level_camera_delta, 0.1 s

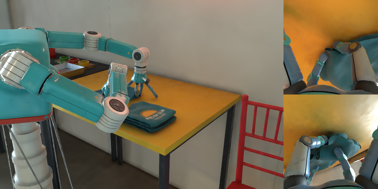R -168 505 1235, -30 83 47, -54 -56 63, 23, tips 0 -17 123, 96 0 108, 0 19 123, -96 0 108. L -20 522 1365, -7 100 3, -33 1 -94, 20, tips 0 16 123, 96 0 109, 0 -17 123, -93 0 111. Base. Camera 534, 0 36 93, 100 1 0

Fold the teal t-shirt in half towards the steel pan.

R502501498500500500478t500510496i495500504m500486494r506500504 L500501500500500500485t500492496i495500504m500511494r502500500 B500500500
